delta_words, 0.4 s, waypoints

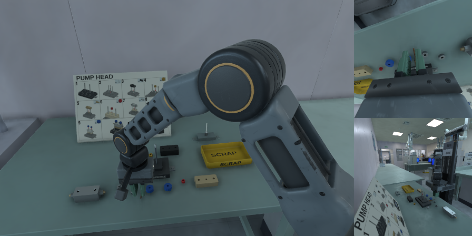R -126 493 435, 0 100 0, -100 0 0, 14. Base. Camera 544, -1 49 87, 100 2 0

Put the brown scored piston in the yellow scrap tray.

R left 1 down 38 away 1 tipaway 0 B500500500
